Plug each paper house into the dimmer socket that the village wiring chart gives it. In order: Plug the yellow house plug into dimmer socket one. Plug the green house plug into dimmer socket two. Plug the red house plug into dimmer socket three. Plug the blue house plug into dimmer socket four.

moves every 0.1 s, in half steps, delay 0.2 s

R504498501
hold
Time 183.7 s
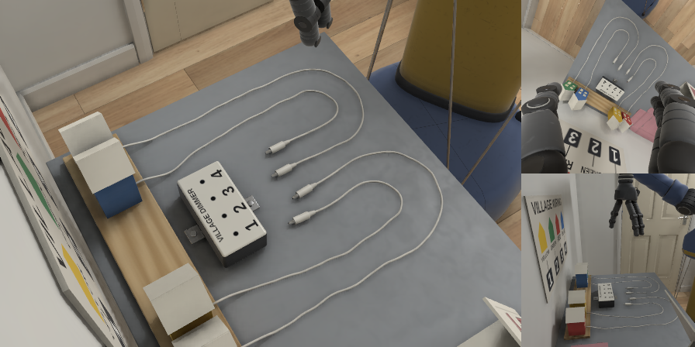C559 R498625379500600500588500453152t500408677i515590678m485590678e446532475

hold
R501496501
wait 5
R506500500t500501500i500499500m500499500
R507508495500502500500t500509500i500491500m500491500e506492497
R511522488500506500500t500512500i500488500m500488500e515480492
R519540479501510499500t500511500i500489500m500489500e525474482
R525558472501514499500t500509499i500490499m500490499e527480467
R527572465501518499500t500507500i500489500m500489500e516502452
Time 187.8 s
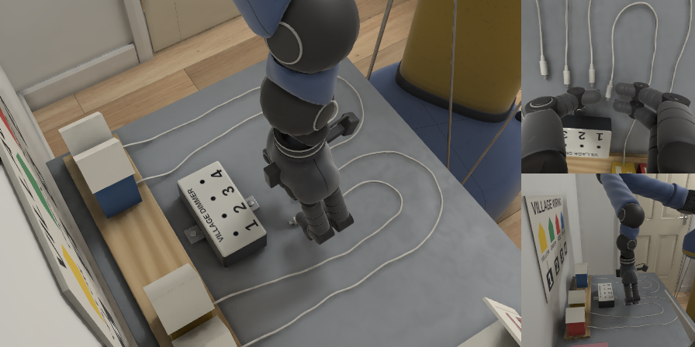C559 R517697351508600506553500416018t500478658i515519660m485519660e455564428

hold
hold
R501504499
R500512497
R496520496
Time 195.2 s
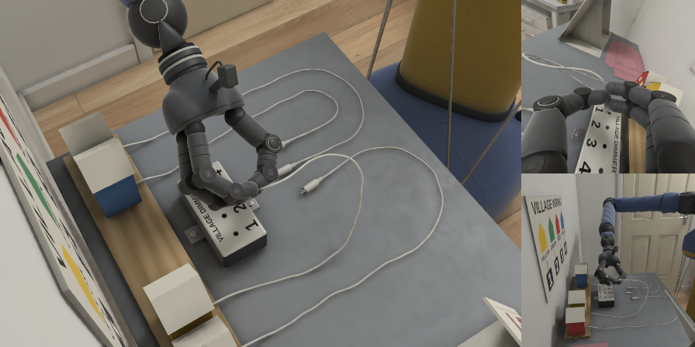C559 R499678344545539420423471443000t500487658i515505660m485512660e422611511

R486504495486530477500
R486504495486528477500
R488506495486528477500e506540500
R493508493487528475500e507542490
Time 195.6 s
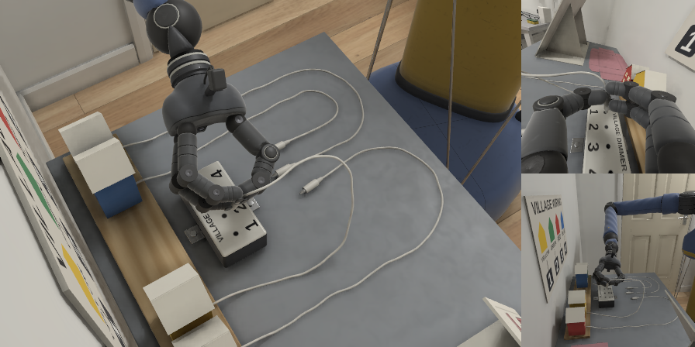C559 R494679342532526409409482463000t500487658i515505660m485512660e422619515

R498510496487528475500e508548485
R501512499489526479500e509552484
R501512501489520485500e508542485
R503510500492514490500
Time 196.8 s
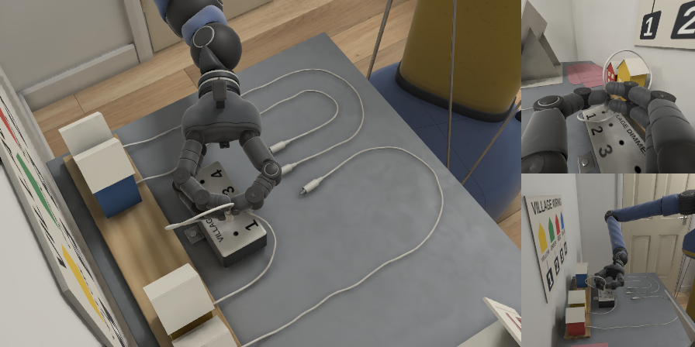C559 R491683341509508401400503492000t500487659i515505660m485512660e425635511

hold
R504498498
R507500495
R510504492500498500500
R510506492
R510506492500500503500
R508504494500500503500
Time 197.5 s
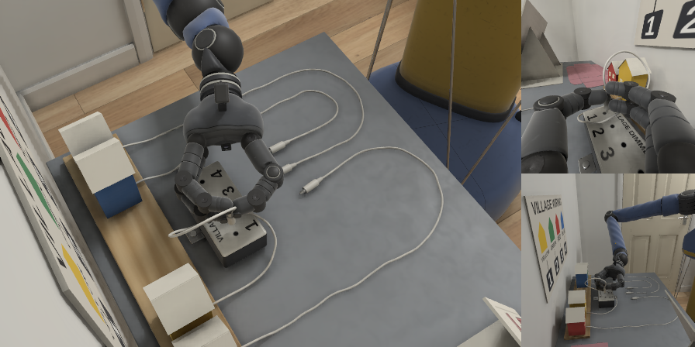C559 R492683340509508401400503491000t500487659i515505660m485512660e425635509

R505504494
R503504494
R503504494
R503504497
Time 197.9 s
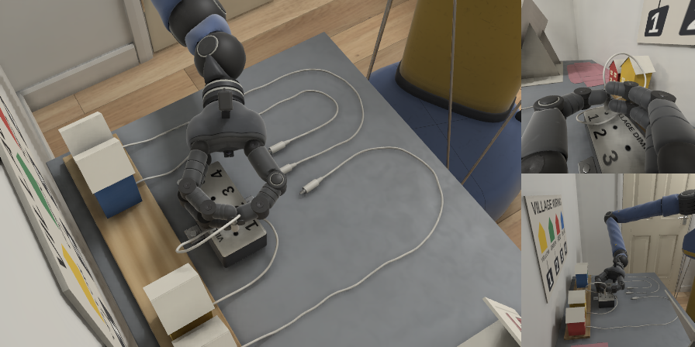C559 R493685338509508401400502491000t500487659i515505660m485512660e426637507

R504504501
R502504504
R502504504i500492495m500492496
R502504504t500511494m500491496
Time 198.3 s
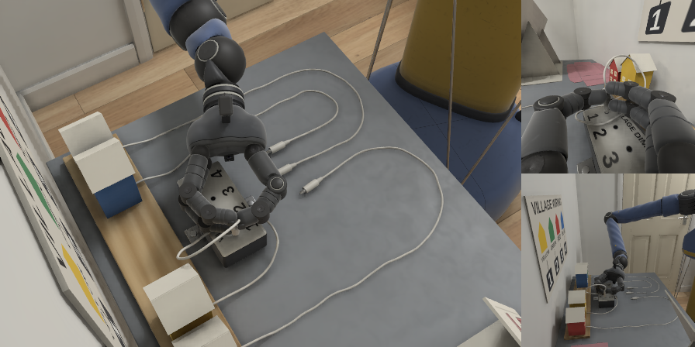C559 R493686338509508401400502491000t500487659i515505661m485512660e426637506

R502502504t500512493i500491494m500490495
Ri500490494m500489495
Rt500512492m500489494
hold
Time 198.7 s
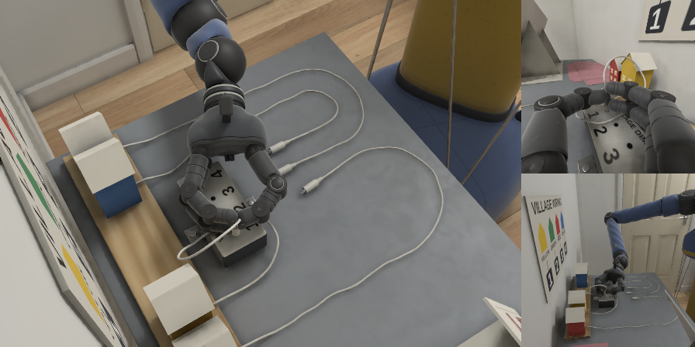C559 R493687338509508401400502491000t500487659i515505660m485512660e426638507

Rt500513492
R503506503
R503510503
R503514503
R501514501
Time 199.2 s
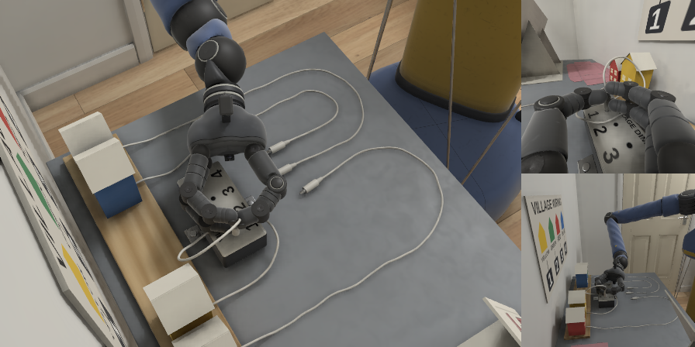C559 R493687338509508401400502491000t500488659i515504660m485512661e426638507

R501512501
hold
hold
R500506506499500499500
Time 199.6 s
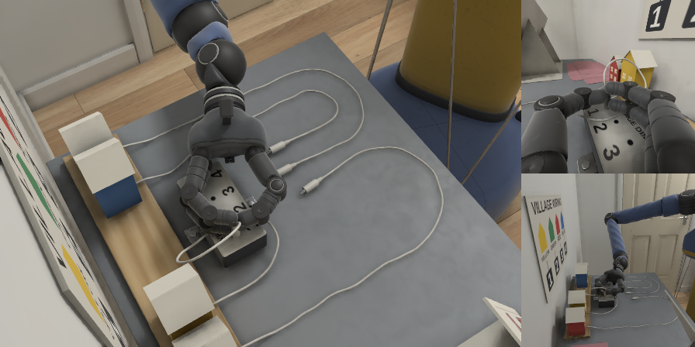C559 R493688338509508401400502491000t500487659i515504660m485512661e426639506

R500504508496500499500
R502508507
R502510507
hold
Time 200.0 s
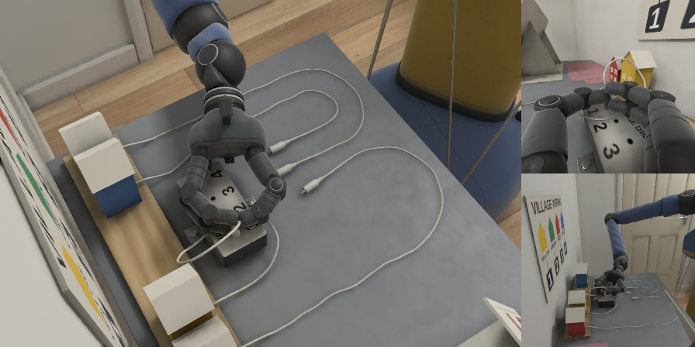C559 R493688338510506401400502491000t500487659i515504660m485512661e426640507

R502510504
hold
hold
hold
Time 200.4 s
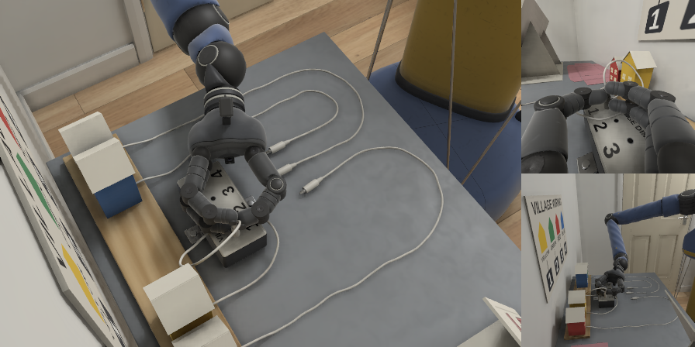C559 R493688339510505401400502491000t500487659i515504660m485512661e426640507

hold
R503504503
R504498501
R503496500
R501494501e497490500
hold
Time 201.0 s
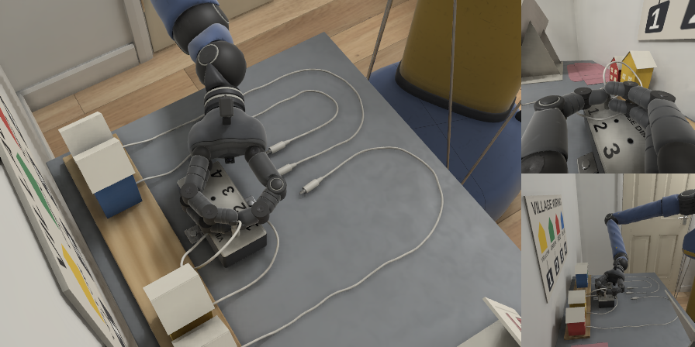C559 R493688339509506401400502491000t500487659i515504660m485512661e426640507

hold
R503494503
hold
Rm500489494
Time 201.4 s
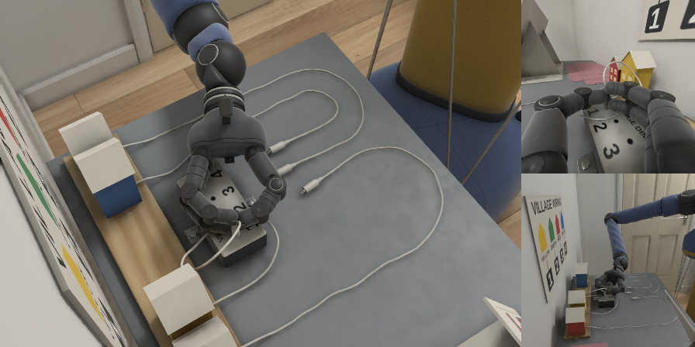C559 R493688338509506401400502491000t500487659i515504660m485512661e426639506

Rt500508494i500496496m500493495
Rt500498498i500507499m500502498
Rt500491500i500515500m500508499
Rt500490501i500515500m500509500
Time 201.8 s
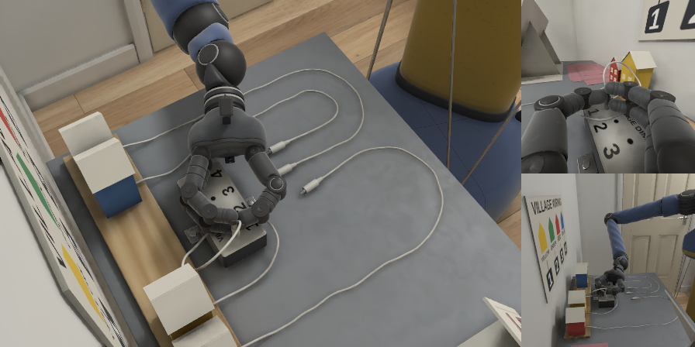C559 R493688339509506401400502491000t500487659i515505660m485512661e426639506

Rt500492501
Rt500497500
Rt500500499i500501500m500501500
R503498500
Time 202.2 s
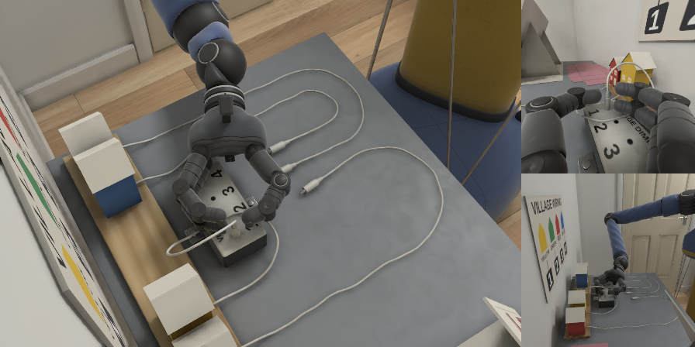C559 R493688339509506401400502491020t500478659i515520660m485520660e426639507

Rm500499500
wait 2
R503496506
R502494513
R500492521
R500490527501498501500
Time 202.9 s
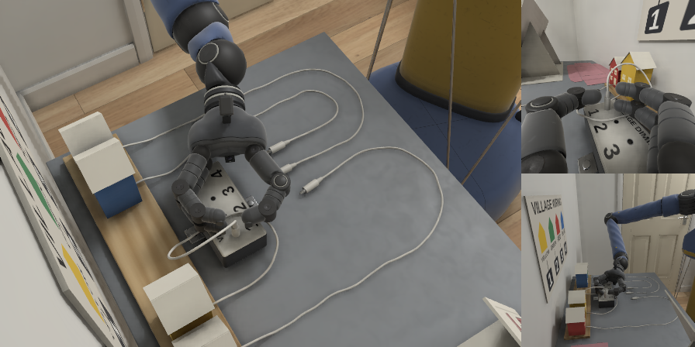C559 R493688339509506401400502491019t500478658i515520660m485520660e426639507

R502486531503494506500
R503484530503490508500
R506482527506484514500
R508480524509478519500
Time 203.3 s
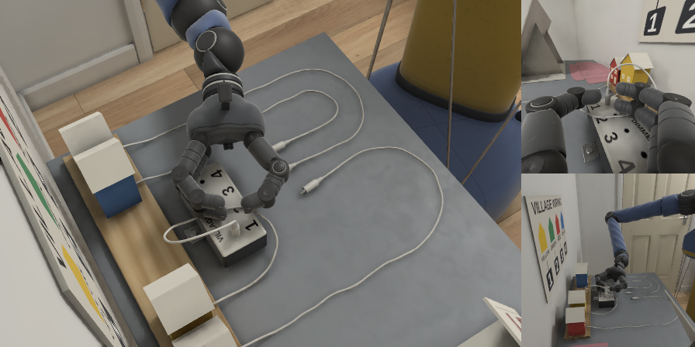C559 R493686344511507401401501489019t500478658i515520660m485520660e425636512

R511478521511474524500
R509478519513472525500
R509478517513472525500e493442523
R511482518514472523500
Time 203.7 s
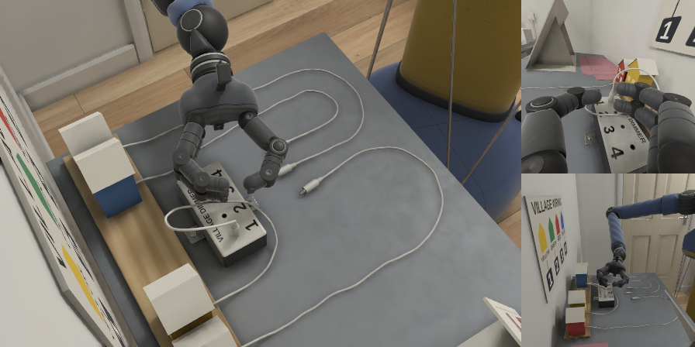C559 R495683349523515404404489475019t500478658i515520660m485520660e424628520

R512486516514470523500
R511490518513470525500
R511494515514470526500
R511498515514472526500
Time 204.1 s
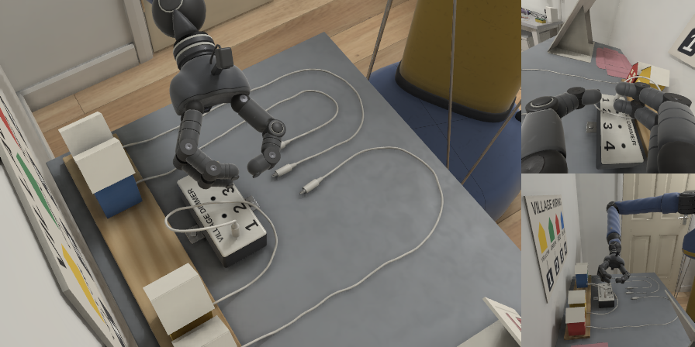C559 R497680353537528412413476456019t500478658i515520660m485520660e423617524

R514498515514472526500
R514498515513472525500
R514496515514472523500
R514498515515472525500e497462462
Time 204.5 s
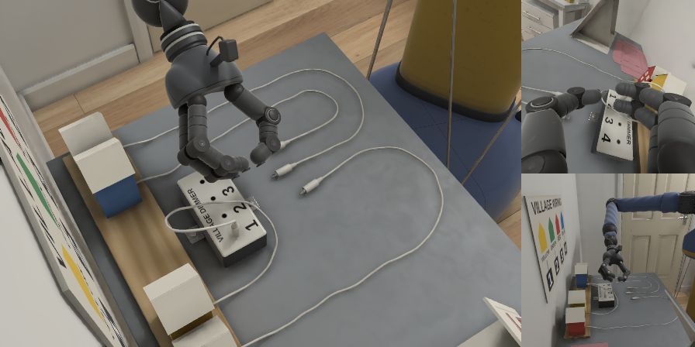C559 R499681357548543423430466438019t500478658i515520660m485520660e422611522

R514498515514472526500
R515498513514472526500
R515500516514472526500
R516498515514472526500
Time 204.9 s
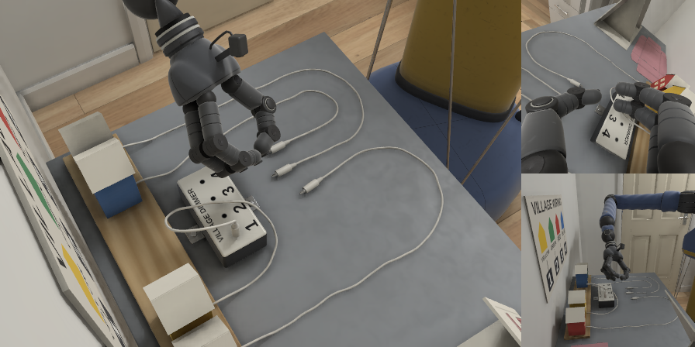C559 R501681361553558438450462422019t500478658i515520660m485520660e422604516

R515498513514472526500
R515496513513472525500e505454440
R515498513514472526500
R515502513514472526500
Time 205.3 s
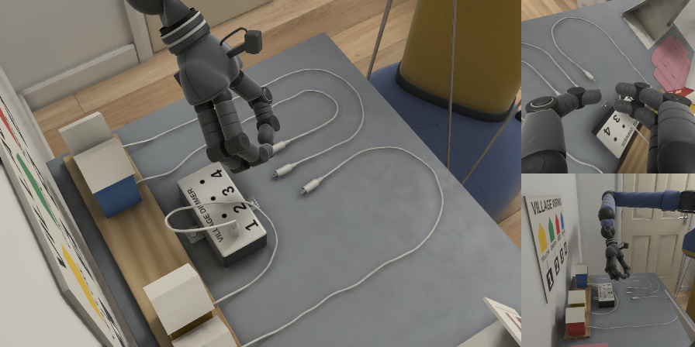C559 R504682364552572454473462411019t500478658i515520660m485520660e422597505

R515506511514472526500
R513512509514472526500
R513514506514470526500
R512518505513472528500
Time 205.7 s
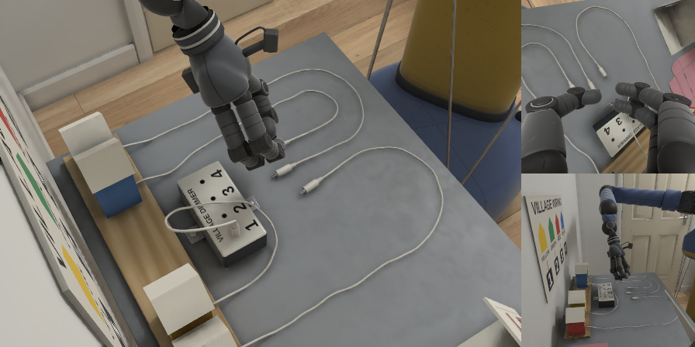C559 R506684368545584470498468405019t500478658i515520660m485520660e424588492

R512520505513472528500e528462409
R513522504513472528500e532460408
R513520504513472525500e536464409
R512522505513472525500e539468412
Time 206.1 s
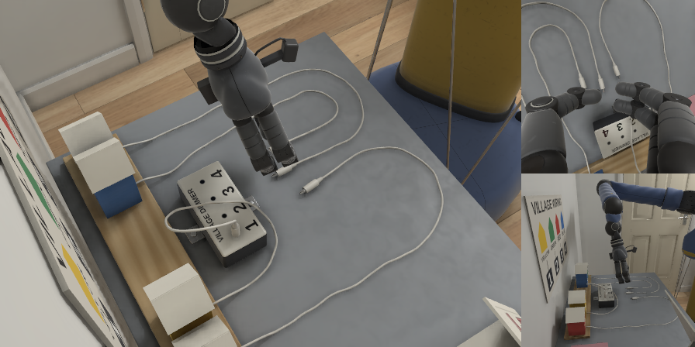C559 R507688370533593486522478405019t500478658i515520660m485520660e428580475

R509520505513474525500
R509520505511478524500
R507516504508484518500
R507512504505488512500
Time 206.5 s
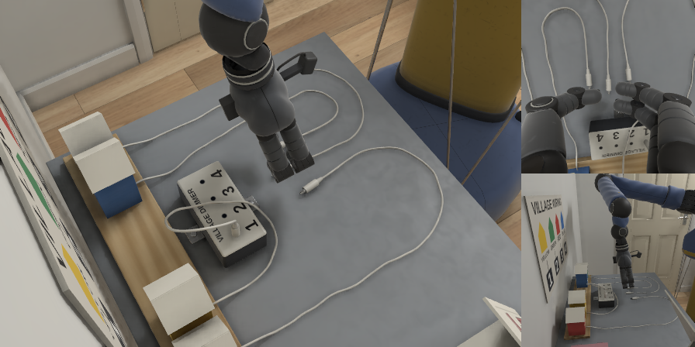C559 R509693371518598500544492410019t500478658i515520660m485520660e436573457

R506508503
R504506501502498504500
hold
hold
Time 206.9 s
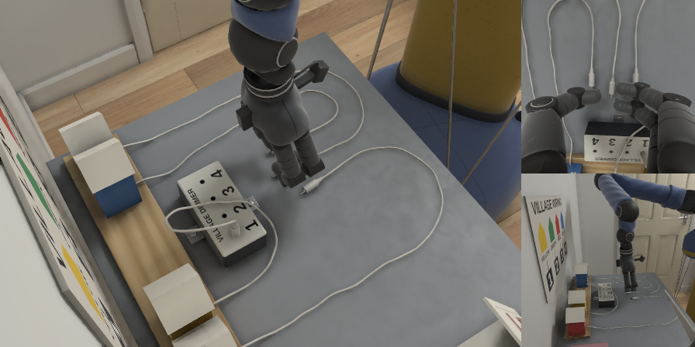C559 R509697372509599505552500415019t500478658i515520660m485520660e440571448

hold
R501504499500494500500
R500510494499490499500
R498520490499486499500
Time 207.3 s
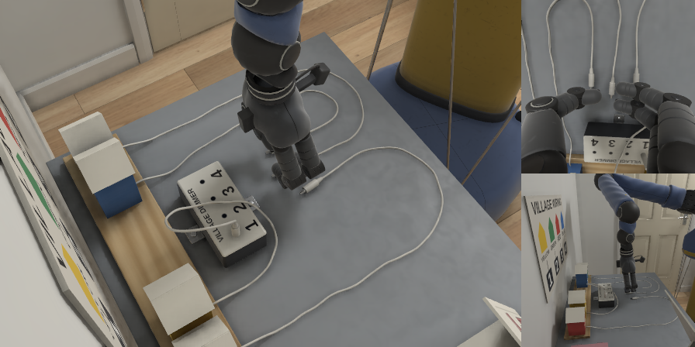C559 R509697371508600506552501415019t500478658i515520660m485520660e441571447

R495524488500486500500
R498524490499490501500
R501520496499494501500e502510491
R507512504
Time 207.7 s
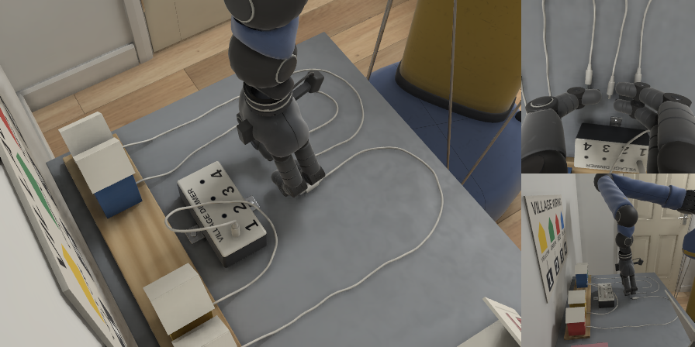C559 R508701370508599506559500420019t500478658i515520660m485520660e441573445

R515506508
R518502513
R521500516
R519500515
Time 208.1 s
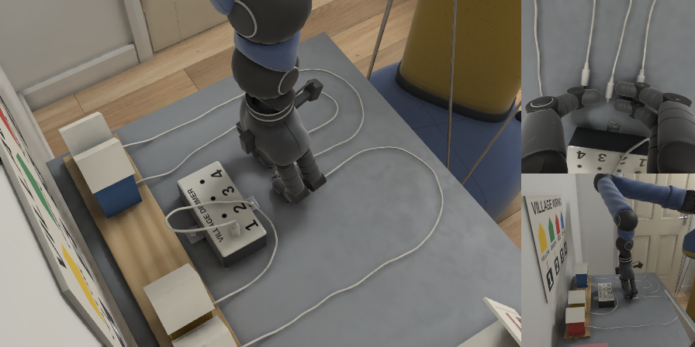C559 R509705370508600506562500421019t500478658i515520660m485520660e442574443

R518502510i500501501
R512502508m500501500
R506504503
hold
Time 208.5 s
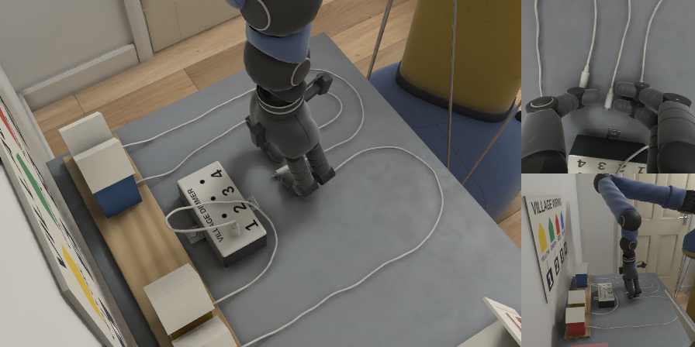C559 R512705372508600506561500421019t500478658i515520659m485519660e442575443

Ri500501501
Rm500502501
hold
hold
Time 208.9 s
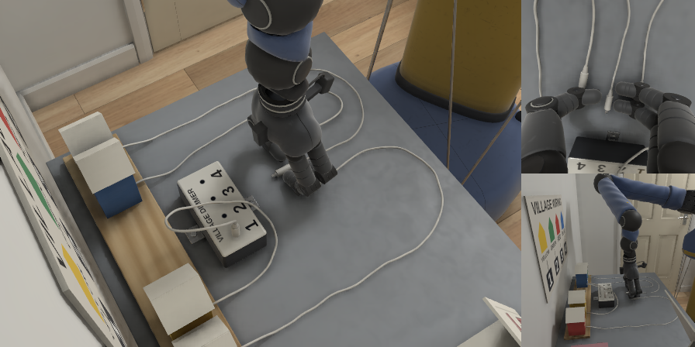C559 R513705372508600505562499421019t500478658i515520660m485519659e441575444

Rt500504500i500497501m500498501
Rt500505500i500496500m500496501
Ri500495500
Rt500504500i500495500m500496500
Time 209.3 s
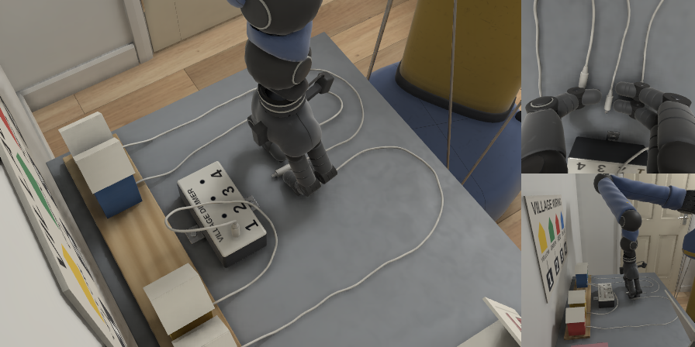C559 R513705372508600505562499421018t500479658i515519660m485519659e441575444

Rt500503500i500496500m500496500
Rt500503500i500496501m500496501
Rt500503500i500496500
Rt500499500i500495500m500502501
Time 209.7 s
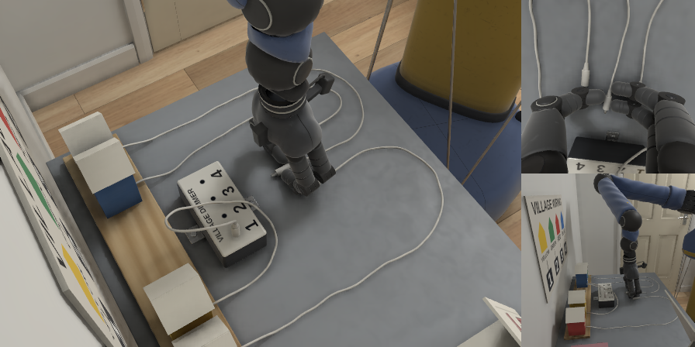C559 R513705372508600505562499421007t500485658i515513660m485514659e441575443

Rt500498500i500495500
Ri500495500
Ri500494499
Rt500502500i500498499m500500501
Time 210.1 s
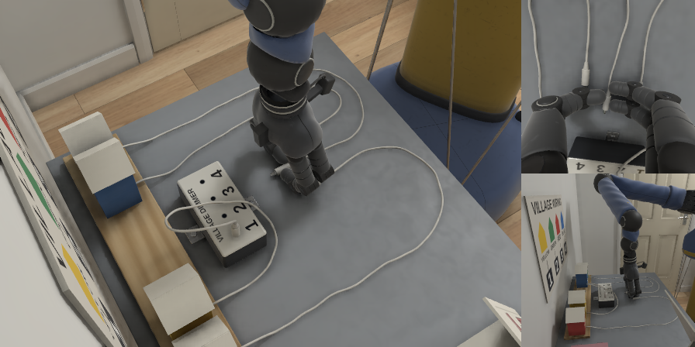C559 R513705372508600506562500421004t500485658i515509660m485513659e442575443

Rt500507497i500495496m500497499
Rt500511495i500493495m500493498
Rt500512494i500491494m500492497
hold
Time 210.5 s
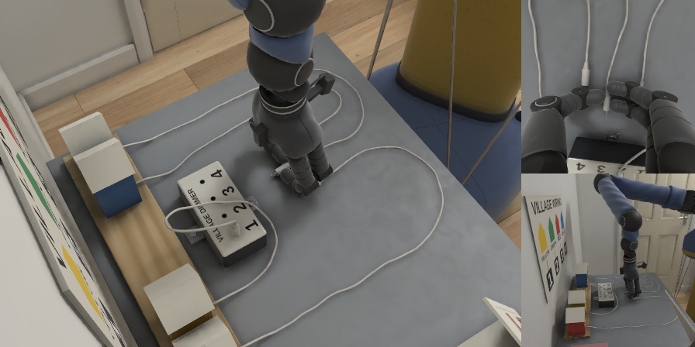C559 R513705372508600506562500421003t500485658i515507660m485513658e442575443

Rt500508496i500492496m500493498
Rt500508495i500492495m500492497
Rt500509495i500491495
R501498501
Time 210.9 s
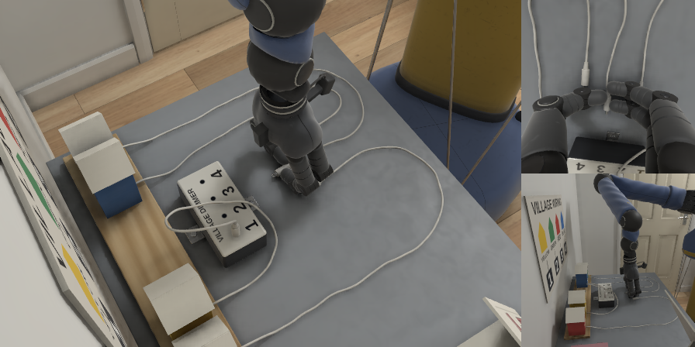C559 R513705372508600506562500421000t500487657i515507660m485513659e442575443

R501496501
R501490501t500510494i500490494m500491496
R501484501
R503474500
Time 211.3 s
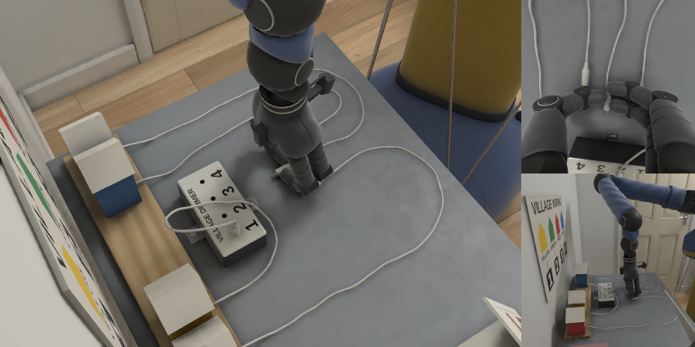C559 R513705372508600506562500421000t500487657i515507660m485513659e442575443

R504466501e500478508
R504468501
R503474500
R501484501
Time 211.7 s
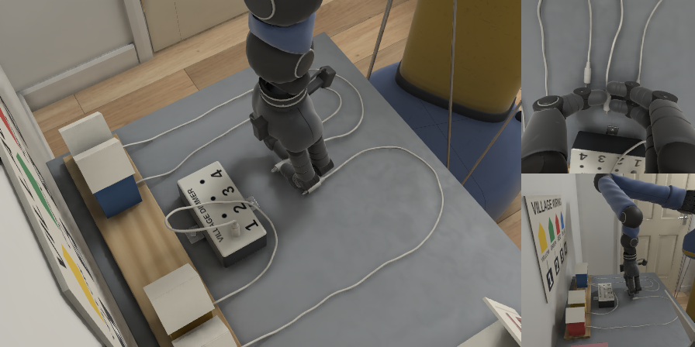C559 R513701373508600506561500421000t500487657i515507660m485512659e442572444

hold
R501498501
hold
hold
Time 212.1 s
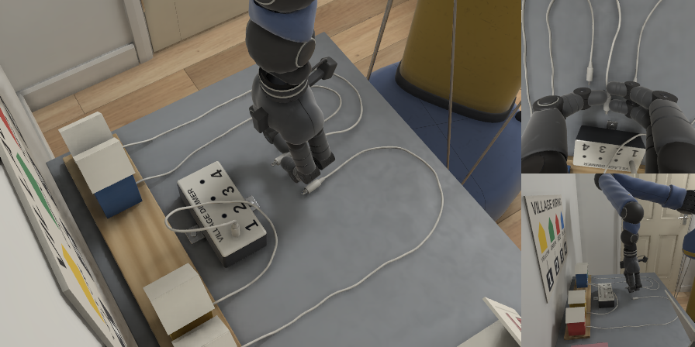C559 R513697373508600506561500421000t500487657i515507660m485512659e442570445

R501492499498504496500
R497486497497508492500
R491476495495514488500
R490470491492520482500
R487464488490526478500
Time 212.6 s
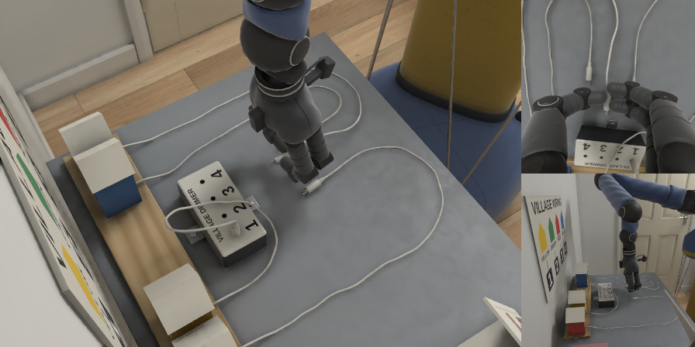C559 R512696372511599505559497420000t500487657i515507660m485512659e440571448

R485462489490528475500
R485458487489528474500
R487460488489528474500e465528587
R485462487489530474500
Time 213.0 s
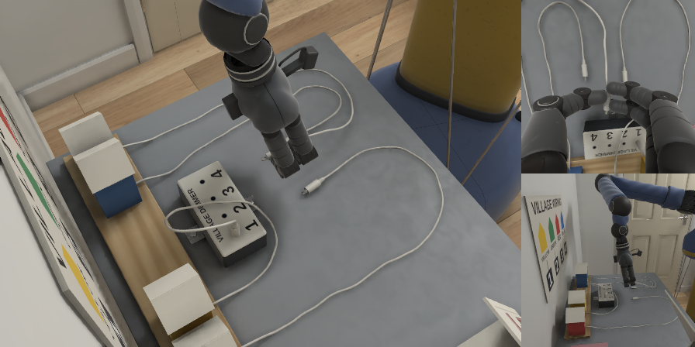C559 R510690370525597496543485411000t500487657i515506660m485512659e433575462

R487466488489530474500
R487476488489528474500
R487482488487528472500
R487488488486530474500
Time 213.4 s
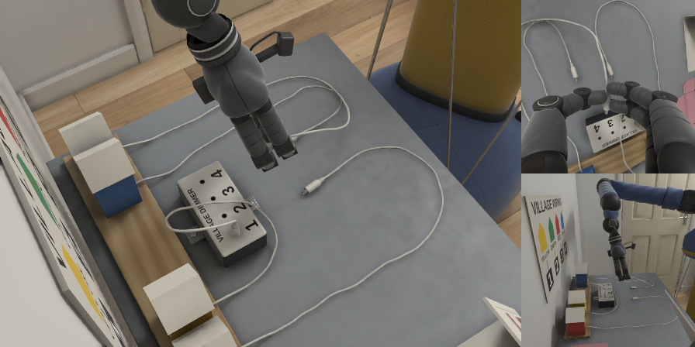C559 R507682366540590482520472406000t500487657i515506660m485512659e427581479

R485492489487530475500
R485494489489530474500
R488496489487528472500
R488496489486528474500e492540571
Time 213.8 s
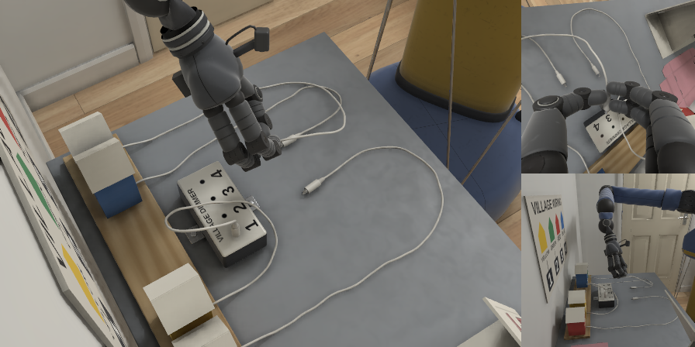C559 R504679363550580465494463407000t500487657i515506660m485512659e423590495

R488494489487528475500e496538564
R489494488489530474500e497538560
R489496488487530472500
R489496488486530474500
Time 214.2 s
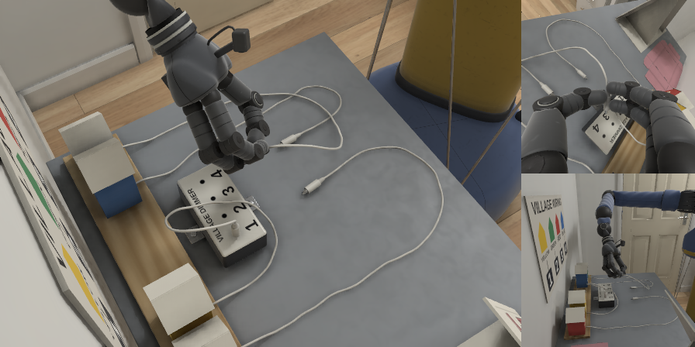C559 R501678360554566449468459414000t500487658i515506660m485512659e422598508

R488500489487528475500
R488502486487530475500
R488502484486530474500
R486504485486530474500
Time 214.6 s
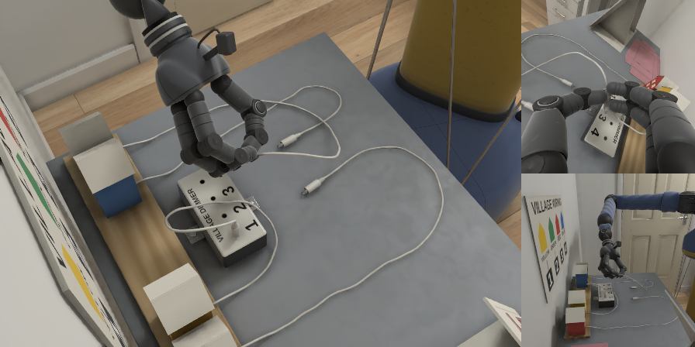C559 R497677357553552433444461427000t500487658i515506660m485512659e422606518

R488506486487530475500
R489506485487530475500
R491506483487530472500
R489506485487530472500
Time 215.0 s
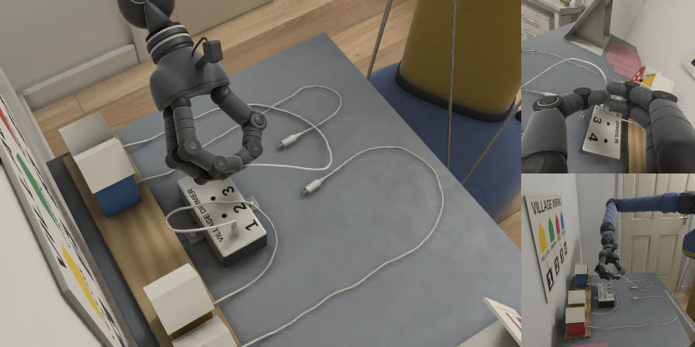C559 R494678353545537418424468444000t500487658i515506660m485512659e423613524

R489504485487530475500e504534493
R492504485486530477500e502534489
R495508485487530475500
R498514490489528476500
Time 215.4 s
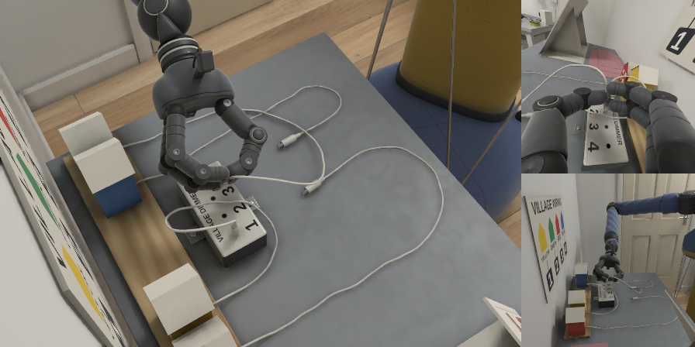C559 R490679349532523408409481464000t500487658i515506660m485512659e423620524

R501512493489526479500
R506512497491520483500
R507510501492514488500
R507506501495508493500
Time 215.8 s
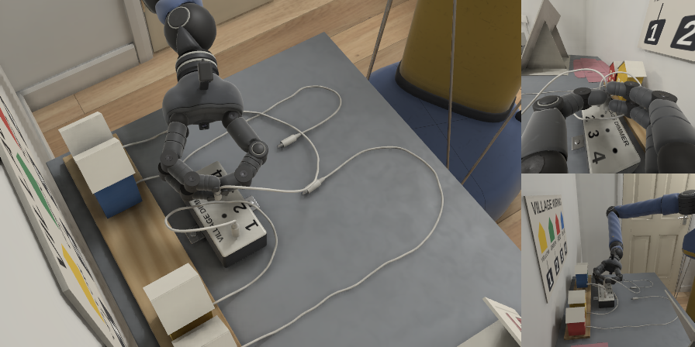C559 R488681347516511402402495483000t500487658i515506660m485512659e424629520

R506502500
hold
R504498501500502500500
hold
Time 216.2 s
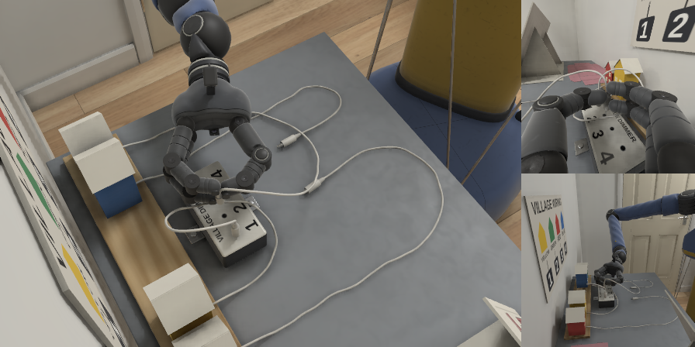C559 R488682347510507401401501490000t500487658i515506660m485512659e425633518

hold
hold
R503500500499500501500
R504504498497500503500
